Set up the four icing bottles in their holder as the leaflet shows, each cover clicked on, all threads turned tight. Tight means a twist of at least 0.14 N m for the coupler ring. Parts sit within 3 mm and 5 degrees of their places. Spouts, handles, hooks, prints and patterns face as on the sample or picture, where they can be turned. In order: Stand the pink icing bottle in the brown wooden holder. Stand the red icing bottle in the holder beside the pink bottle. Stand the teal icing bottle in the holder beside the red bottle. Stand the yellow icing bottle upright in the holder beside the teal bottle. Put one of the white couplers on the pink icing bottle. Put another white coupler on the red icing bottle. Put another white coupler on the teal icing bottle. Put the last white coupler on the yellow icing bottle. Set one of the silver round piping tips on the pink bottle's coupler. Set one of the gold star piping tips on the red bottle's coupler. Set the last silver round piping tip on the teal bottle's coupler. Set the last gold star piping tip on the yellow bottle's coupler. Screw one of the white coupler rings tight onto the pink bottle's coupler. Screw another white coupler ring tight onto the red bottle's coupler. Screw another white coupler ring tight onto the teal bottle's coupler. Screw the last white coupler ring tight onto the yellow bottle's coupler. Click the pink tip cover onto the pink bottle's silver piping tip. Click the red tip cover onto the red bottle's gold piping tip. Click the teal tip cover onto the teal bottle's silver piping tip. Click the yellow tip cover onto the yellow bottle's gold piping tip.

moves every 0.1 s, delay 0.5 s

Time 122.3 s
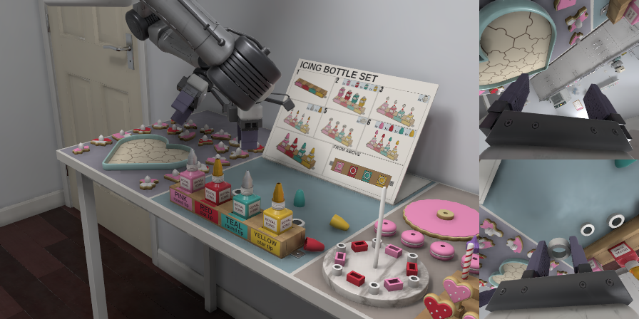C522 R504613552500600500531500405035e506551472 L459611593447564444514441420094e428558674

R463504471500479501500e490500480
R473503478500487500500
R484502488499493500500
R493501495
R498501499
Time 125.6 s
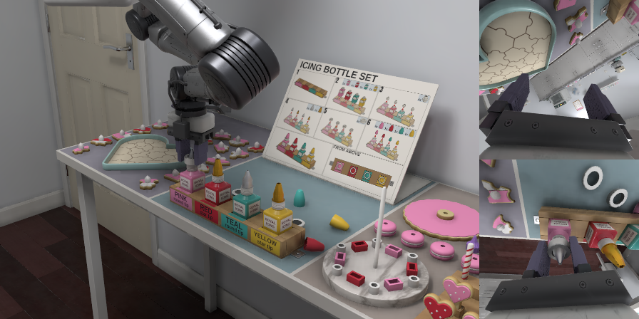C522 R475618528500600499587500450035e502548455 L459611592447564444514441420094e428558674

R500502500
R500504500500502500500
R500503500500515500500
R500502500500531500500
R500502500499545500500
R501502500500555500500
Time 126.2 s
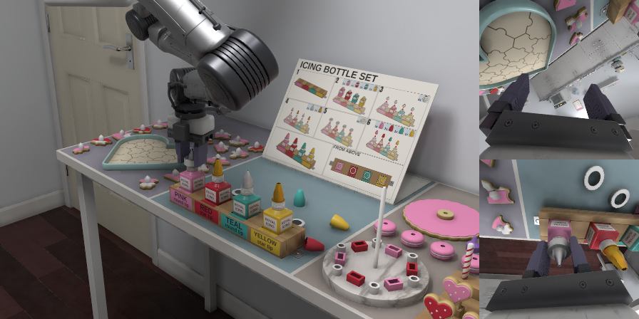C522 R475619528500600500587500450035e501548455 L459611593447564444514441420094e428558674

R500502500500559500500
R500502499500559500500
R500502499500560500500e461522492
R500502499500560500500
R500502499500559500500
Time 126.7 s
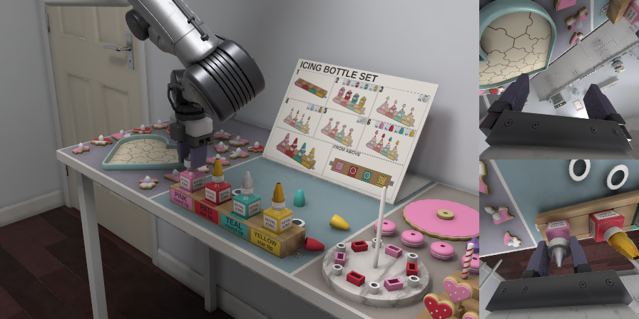C522 R475620529500600500560500420035e495553452 L459611593447564444514441420094e428558674

R501501499500560500500
R501501499500560500500
R501502499500560500500
R500502499500559500500e459515507
R500501499500559500500
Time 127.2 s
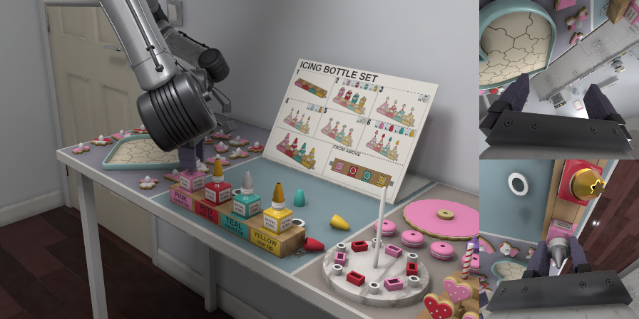C522 R475620528500600500449500414035e472566447 L459611592447564444514441420094e428558674

R500501499499560500500e464512511
R500501499499560500500e479507507
R500501500500559500500e493502502
R500501499500559500500e500500500
R500501500500559500500e501500500
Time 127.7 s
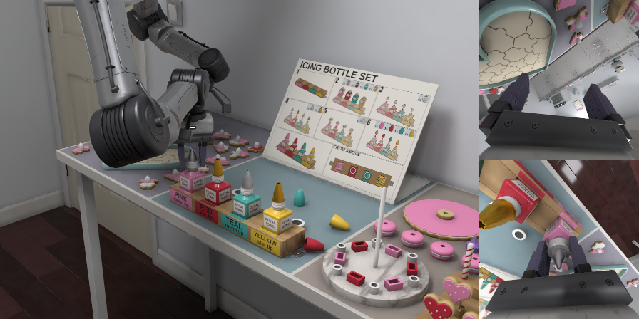C522 R475620528500600501400500505035e452574449 L459611593447564444514441420094e428558674

R500501500500559500500e500500500
R500501500500559500500e500500500
R500501500500559500500e501500500
R500501500500559500500e501500500
R500501500500559500500e500500500
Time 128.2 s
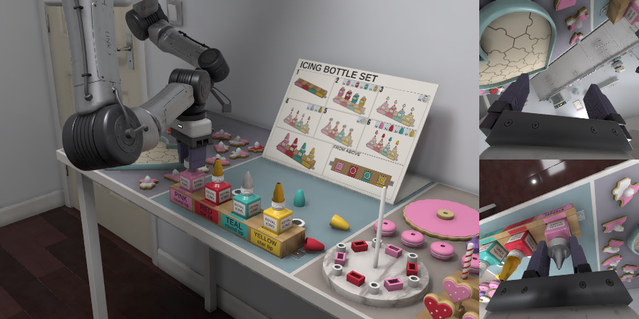C522 R475620528500600500449499586035e447576451 L459611592447564444514441420094e428558674

R500501500500559500500e500499500
R500501500500557500500e500499500
R501501500500550500500e500500499
R501501500500540500500e500500499
R500501500500523500500
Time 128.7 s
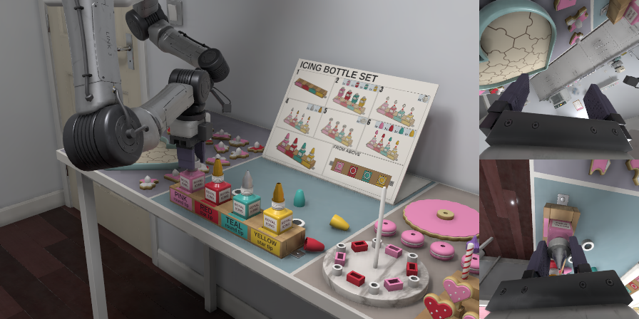C522 R475620528500600500553500585035e447576452 L459611593447564444514441420094e428558674

R500501500500509500500
hold
hold
R500501500500499500510
R500501500500499500508
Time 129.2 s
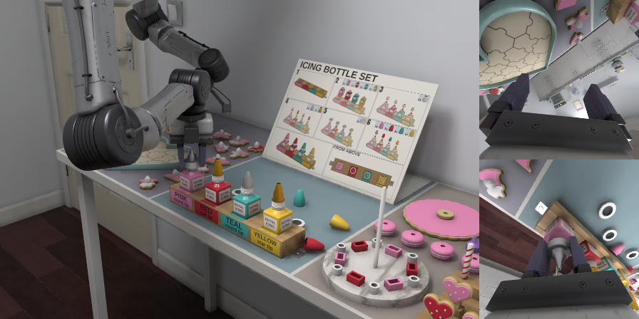C522 R475620528500600500600500506035e447576452 L459611593447564444514441420094e428558674

hold
hold
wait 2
R500499500500497500500
R500499500500484500500e514496494
R501500500500469500500
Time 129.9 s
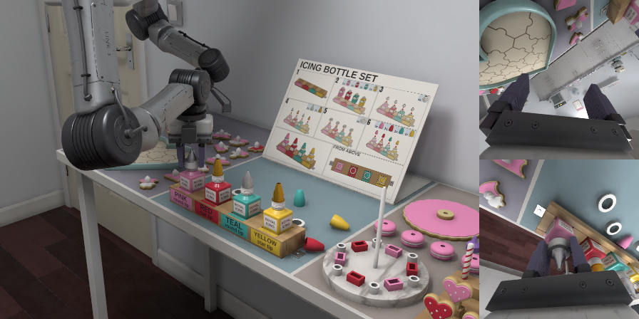C522 R475620528500600500600500498039e446576452 L459611593447564444514441420094e428558674

R502500499500456500500
R500500500501448500500
R500500500501445500500e536486492
R500500500500445500500
R500499500500444500500
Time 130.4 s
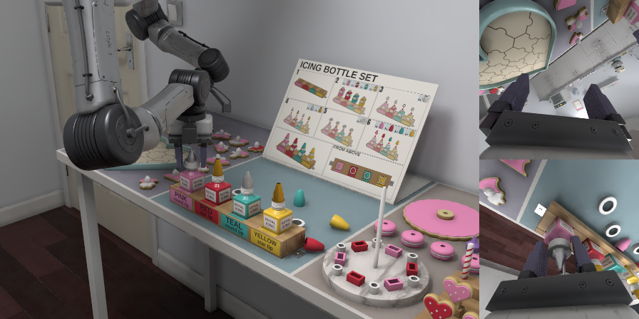C522 R474620529500600500600500508043e448576451 L459611593447564444514441420094e428558674

R499499500500444500500e535483499
R500500500500444500500
R501500500500444500500
R500500500500445500500e534481505
R500500500500444500500
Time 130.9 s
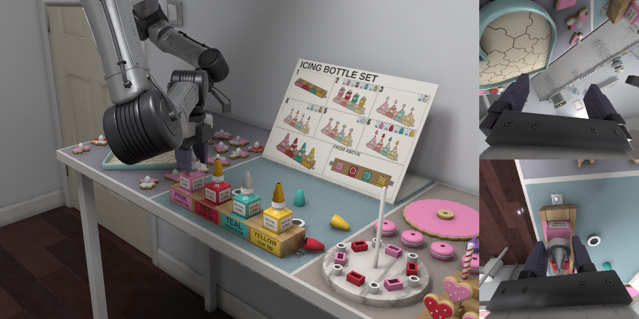C522 R475620528500600500544500590043e469568447 L459611592447564444514441420094e428558674

R501500500500444500500
R500500500500444500500e534478512
R500499500500444501500
R501499500500444500500
R500500500500444500500e532476521
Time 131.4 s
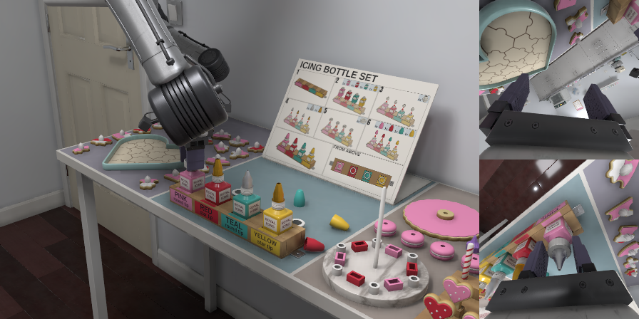C522 R475620528500600500454500589043e484560448 L459611593447564444514441420094e428558674

R499500500500444500500
R500499500499445500500e518485516
R500499500499445500500e502498503
R499500500500444501500e497502498
R500501500500445501500e500500499
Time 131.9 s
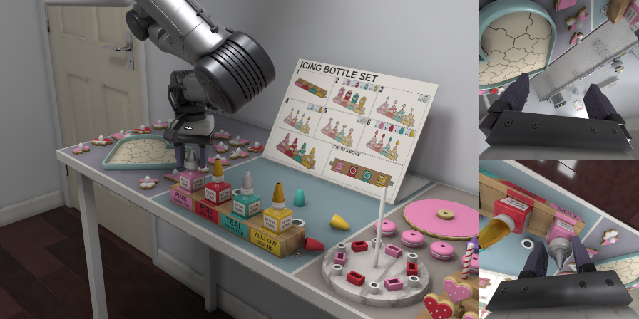C522 R475620528500600501400500495043e505546458 L459611592447564444514441420094e428558674

R501500500500452500500e502498502
R500500500500461500500e501499501
R500500501500477500500
R500500500500492500500
hold
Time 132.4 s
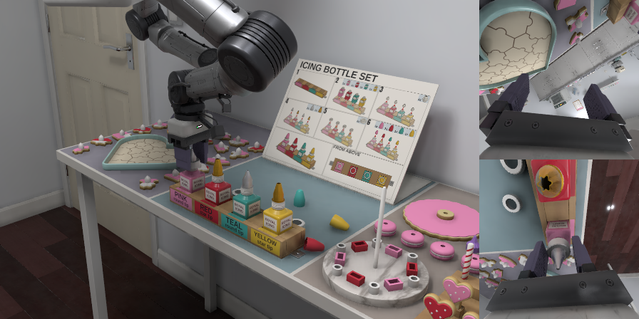C522 R475620528500600500453500411043e509542461 L459611593447564444514441420094e428558674

R500500500
R500500501500500500487
hold
hold
hold
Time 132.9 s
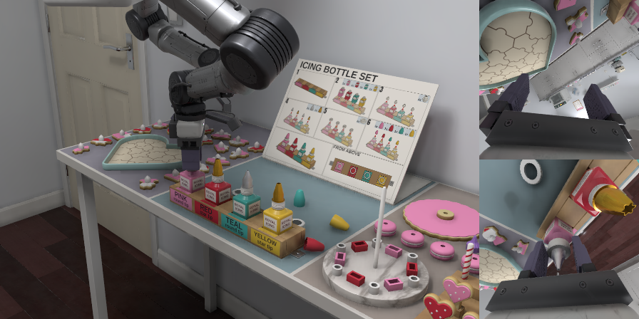C522 R475620528500600500499500400043e510541462 L459611593447564444514441420094e428558674

hold
hold
R500500499500503500500
R500500500500516500494
R500500500500531500500
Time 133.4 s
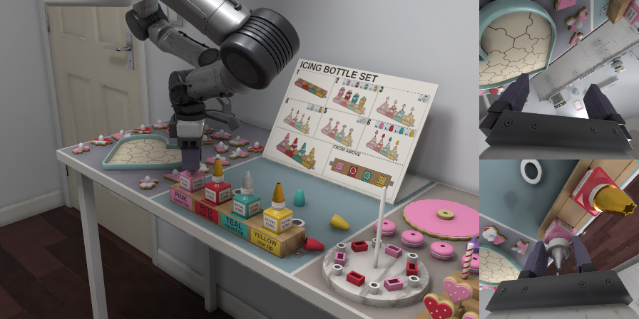C522 R475620528500600500499500400043e510541462 L459611593447564444514441420094e428558674

R500500500500544500500
R500500500500552500500
R500500500500555499500
R500500500500556499500
R500500500501556500500
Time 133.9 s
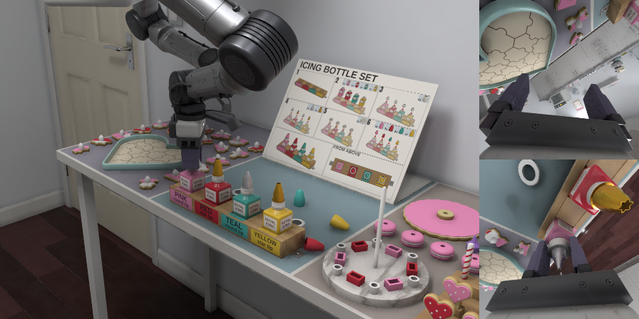C522 R475620528500600500483500401035e506545459 L459611592447564444514441420094e428558674

R500500500501556500500
R500500500500556500500
R500500500500557500500
R500500500500556500500
R500500500500556499500e468516500
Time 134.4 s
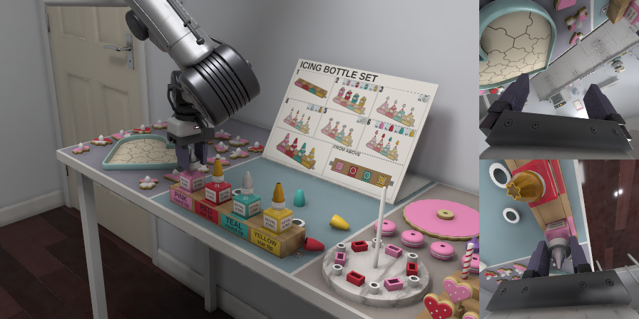C522 R475620528500600500414500449035e492555451 L459611593447564444514441420094e428558674

R501500500499556499500
R501500500500556500500
R501500500500556500500
R500500500500556500500
R500500500499556500500e477509506
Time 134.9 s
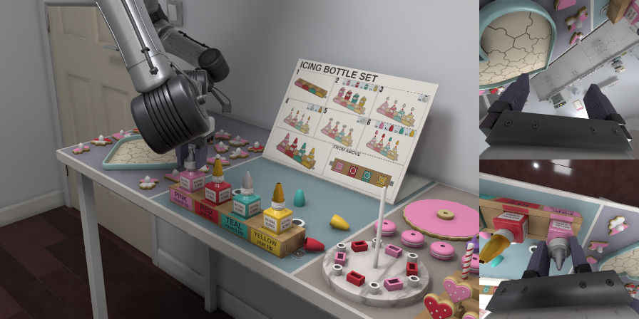C522 R475620528499600501419499558035e470567447 L459611593447564444514441420094e428558674

R500500499499556500500e492503503
R501500499500556500500e499500501
R501500499500556500500e499500500
R500500500499556500500e487505505
R500500500499556500500e479508508
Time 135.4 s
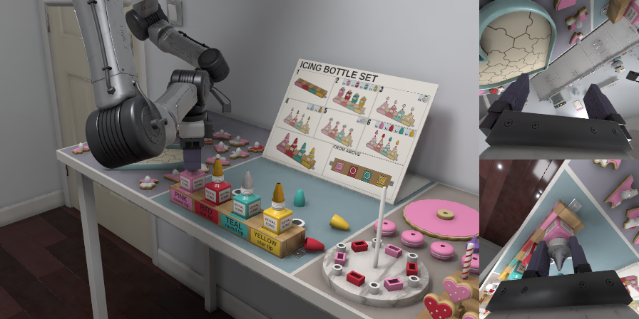C522 R475620528500600501509499600035e453574449 L459611593447564444514441420094e428558674

R499501501500549500500e485505505
R500500500500539500500e495501501
R500500500500523500500
hold
hold
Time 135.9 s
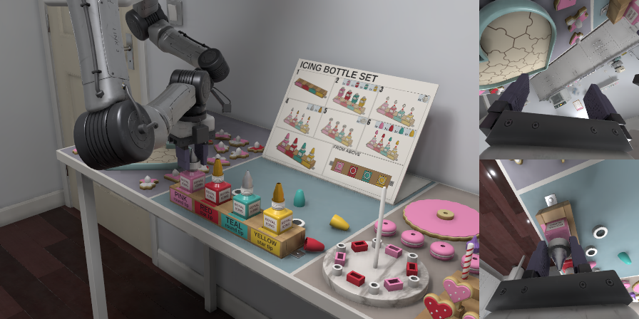C522 R475620528500600500590500543035e448576451 L459611592447564444514441420094e428558674

hold
R500500500500500500510
R500500500500500500508
hold
hold
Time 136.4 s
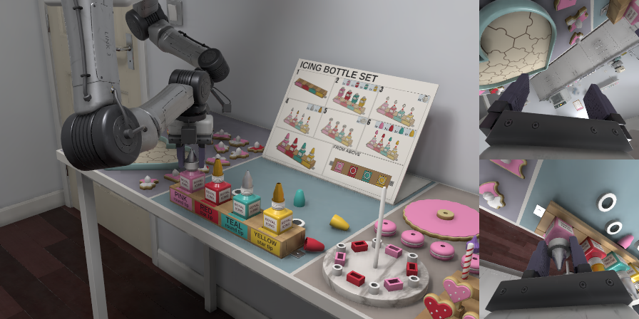C522 R475620528500600500600500497035e446576452 L459611593447564444514441420094e428558674

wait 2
R500500500500492500500e509497496
R500500500500477500500
R501500499500462500500
R501500500500451500500
R500500500500446500500e536487492
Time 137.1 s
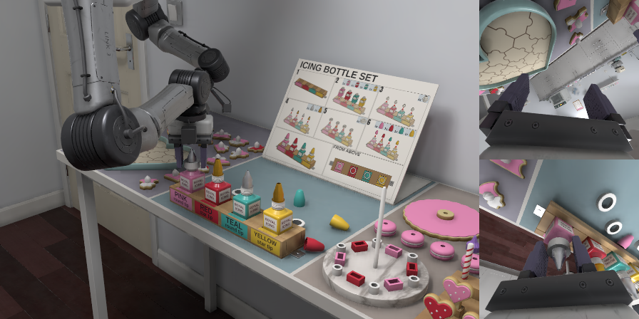C522 R475620528500600500600500497043e446576452 L459611593447564444514441420094e428558674

R500500500500444500500
R500500499500445500500
R500500500500444501500e535483498
R500500500500444501500
R501499501500444500500
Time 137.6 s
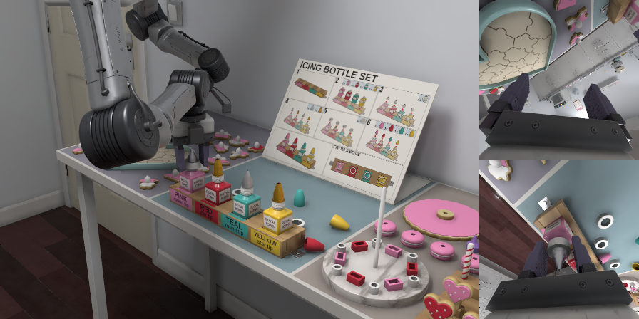C522 R475620528500600500584500555043e460571448 L459611592447564444514441420094e428558674

R500500500500444500500e535482504
R500500500500444500500
R501499500500444500500
R499499501500444501500e534479511
R500500500500445501500
